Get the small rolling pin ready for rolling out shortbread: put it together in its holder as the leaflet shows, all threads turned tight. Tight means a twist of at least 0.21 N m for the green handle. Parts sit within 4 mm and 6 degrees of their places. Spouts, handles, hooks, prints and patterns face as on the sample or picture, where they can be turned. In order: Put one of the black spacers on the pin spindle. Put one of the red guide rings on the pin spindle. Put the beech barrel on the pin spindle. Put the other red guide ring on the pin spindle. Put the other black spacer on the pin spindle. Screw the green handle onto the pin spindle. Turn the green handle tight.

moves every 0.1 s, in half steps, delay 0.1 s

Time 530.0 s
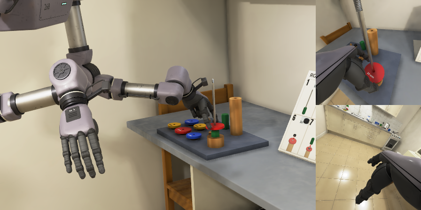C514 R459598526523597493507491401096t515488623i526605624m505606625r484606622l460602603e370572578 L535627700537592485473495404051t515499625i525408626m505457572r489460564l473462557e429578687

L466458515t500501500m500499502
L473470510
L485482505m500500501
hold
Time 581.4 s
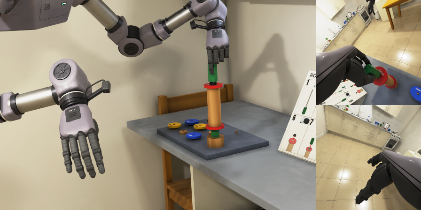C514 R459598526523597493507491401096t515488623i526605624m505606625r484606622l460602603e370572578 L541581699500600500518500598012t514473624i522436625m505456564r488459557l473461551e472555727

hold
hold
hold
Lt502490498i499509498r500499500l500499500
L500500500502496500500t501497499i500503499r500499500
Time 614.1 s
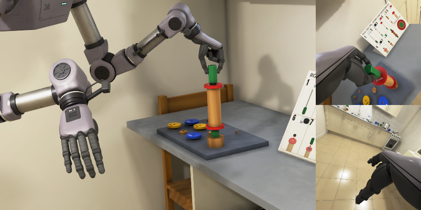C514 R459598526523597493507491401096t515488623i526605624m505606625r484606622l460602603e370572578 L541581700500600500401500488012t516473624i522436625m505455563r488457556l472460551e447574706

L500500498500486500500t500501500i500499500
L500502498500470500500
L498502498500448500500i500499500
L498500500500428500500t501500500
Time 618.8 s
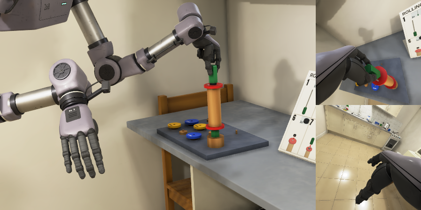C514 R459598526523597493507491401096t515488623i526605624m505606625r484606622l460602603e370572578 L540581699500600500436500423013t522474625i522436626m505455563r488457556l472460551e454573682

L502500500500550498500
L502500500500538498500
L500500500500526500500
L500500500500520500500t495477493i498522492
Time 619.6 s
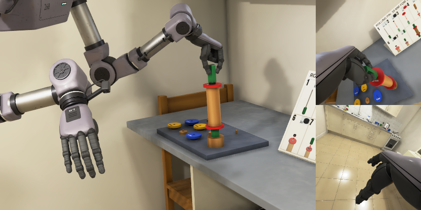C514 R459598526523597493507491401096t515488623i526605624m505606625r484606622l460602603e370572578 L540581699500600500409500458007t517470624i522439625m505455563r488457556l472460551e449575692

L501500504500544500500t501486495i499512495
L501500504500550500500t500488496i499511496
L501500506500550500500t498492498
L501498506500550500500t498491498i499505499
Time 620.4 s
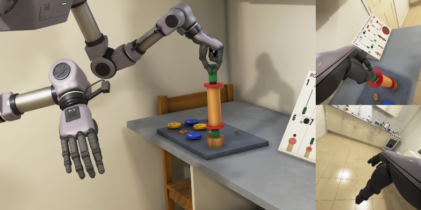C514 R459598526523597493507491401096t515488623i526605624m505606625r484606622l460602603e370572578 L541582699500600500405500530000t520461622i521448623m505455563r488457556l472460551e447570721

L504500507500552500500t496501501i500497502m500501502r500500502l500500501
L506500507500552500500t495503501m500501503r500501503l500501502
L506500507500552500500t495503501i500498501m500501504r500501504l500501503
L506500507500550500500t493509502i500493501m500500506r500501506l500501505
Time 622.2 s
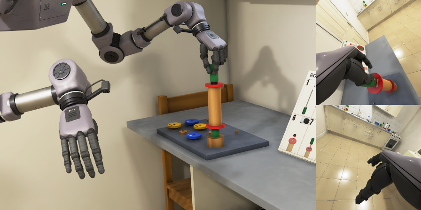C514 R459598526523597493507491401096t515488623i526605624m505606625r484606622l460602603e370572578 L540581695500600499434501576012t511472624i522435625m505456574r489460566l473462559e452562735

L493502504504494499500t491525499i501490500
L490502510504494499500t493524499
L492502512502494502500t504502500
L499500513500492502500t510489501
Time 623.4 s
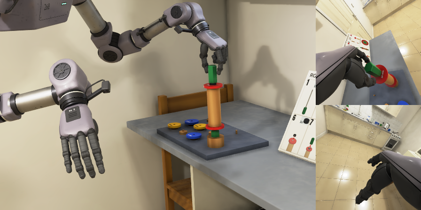C514 R459598526523597493507491401096t515488623i526605624m505606625r484606622l460602603e370572578 L542582701500600501426499567025t515481625i523426626m505456574r489460566l473462559e451561737

hold
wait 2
L500500498500510500500t500497500i500502500
L499500496498520500500t501495499i500504499
L499498496498526500500t501485497i499514497m500500498r500500498l500500498
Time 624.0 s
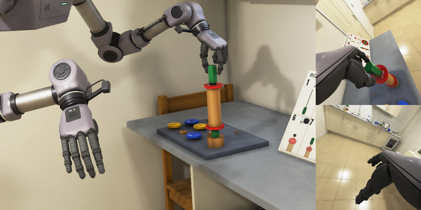C514 R459598526523597493507491401096t515488623i526605624m505606625r484606622l460602603e370572578 L542582700500600501431500572022t515479625i523428625m505456574r489460566l473462559e452560738

L497500495498528500500t500498500i500501500m500500501r500500501l500500501
L497500495500526500500t499498500i500498501m500500501r500500501l500500501
L497500496500518500500t500495499i500505499m500500501r500500501l500500501
L500500498498510500500t502481494i499519494m500500497r500500497l500500497
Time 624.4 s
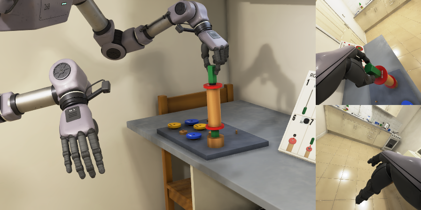C514 R459598526523597493507491401096t515488623i526605624m505606625r484606622l460602603e370572578 L541582699500600500444500583014t515473624i522432625m505456574r489460566l473462560e455558738

Lt503471489i497529488
Lt503472489m500500497r500500497
Lt504472489i498527488m500500497r500500497l500500498
Lt505472489m500500497l500500498
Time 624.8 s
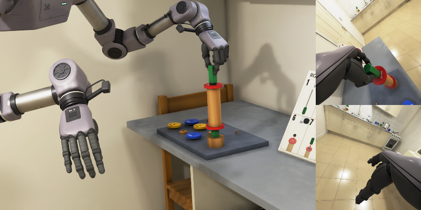C514 R459598526523597493507491401096t515488623i526605624m505606625r484606622l460602603e370572578 L541582699500600500446500584010t513471623i522435624m505456571r489460563l473462557e455558738

Lm500500497r500500497l500500498
Lm500500497r500499497l500500498
hold
L500498500500502500500t506472489m500500497r500499497l500499498
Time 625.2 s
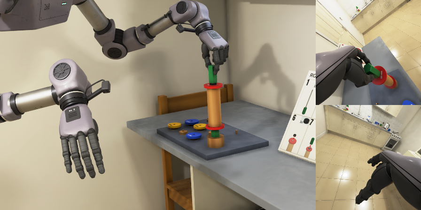C514 R459598526523597493507491401096t515488623i526605624m505606625r484606622l460602603e370572578 L541582699500600500446500584010t513470623i522435624m505456567r488459559l473462554e455558738

L500500500500510500500
L500500500502518500500
L500498498502522502500m500499498r500499499l500499499
L500500498500524500500
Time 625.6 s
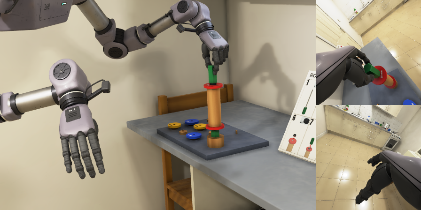C514 R459598526523597493507491401096t515488623i526605624m505606625r484606622l460602603e370572578 L541582699500600501454499589011t515471623i522435624m505456564r488458556l473461552e457557738

L500500498498524500500
L500500500500522500500r500499500l500499499
L500500498500514500500
Lt500471489i498527489
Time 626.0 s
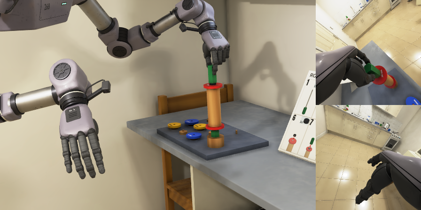C514 R459598526523597493507491401096t515488623i526605624m505606625r484606622l460602603e370572578 L541582699500600500466500594012t518471624i522435624m505455563r488457556l472460551e460557737

hold
hold
hold
L498500500500490500500t499485495i499514495
L498498500500478500500t501500500i500501500
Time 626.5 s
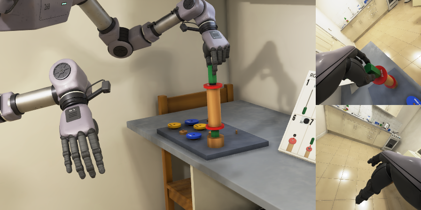C514 R459598526523597493507491401096t515488623i526605624m505606625r484606622l460602603e370572578 L541581699500600500464500593012t518471624i522434625m505455563r488457556l472460551e459557737

L498492500500482502500t500501500i500499500
L500482500500490502500
L500460500500488500500t501500500i500499500
L500444500500480500500t501501500
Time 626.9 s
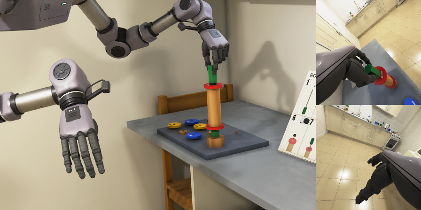C514 R459598526523597493507491401096t515488623i526605624m505606625r484606622l460602603e370572578 L541577699500600500453500588015t518474624i522432625m505455563r488457556l472460551e458556739

L495438495496472503500t500505500i500495500m500500501
L487444486495466505500t499510500i501491500m500501505r500502504l500501504
L477464476491464508500t498511500i501489500m500502507r500503507
L471482469488466509500t498508500i501493500m500501507l500501504
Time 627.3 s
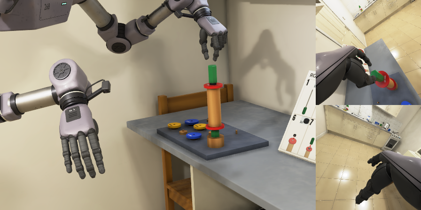C514 R459598526523597493507491401096t515488623i526605624m505606625r484606622l460602603e370572578 L539567697497600498437500578024t517480624i523426625m505456566r488458558l472461553e457553743

L466494466486466511500i500498500m500500506r500501505l500501504
L466498466488466511500t499501500r500500504l500501504
L466498464486466511500m500500503l500501503
L466498466486468511500
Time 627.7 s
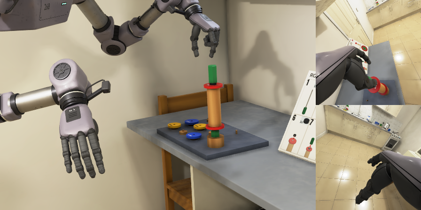C514 R459598526523597493507491401096t515488623i526605624m505606625r484606622l460602603e370572578 L531565688492599485418501557032t516486624i523422625m505457573r489460566l473462559e451557741

L474498475489476508500
L482500481493482508500l500500501
L490500490497490505500
hold
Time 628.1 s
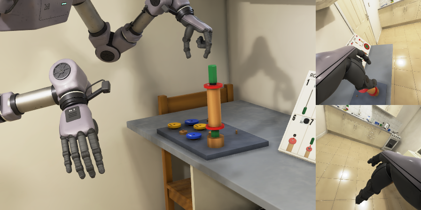C514 R459598526523597493507491401096t515488623i526605624m505606625r484606622l460602603e370572578 L527565684489597479410500545031t516486624i523422625m505457574r489460566l473462559e448561737

hold
hold
hold
hold
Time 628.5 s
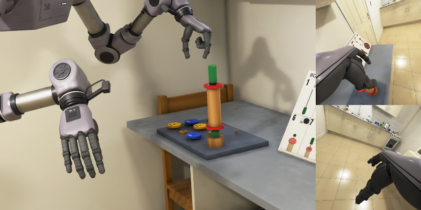C514 R459598526523597493507491401096t515488623i526605624m505606625r484606622l460602603e370572578 L527565684489597478410500544031t516486624i523422625m505457574r489460566l473462560e448562737

hold
hold
hold
hold
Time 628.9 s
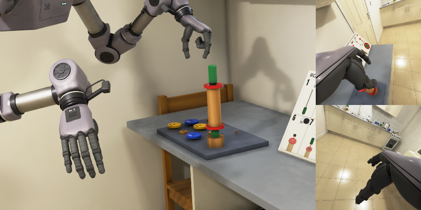C514 R459598526523597493507491401096t515488623i526605624m505606625r484606622l460602603e370572578 L527565684489597478410500544031t516486624i523422625m505457574r489460566l473462560e448561737

done
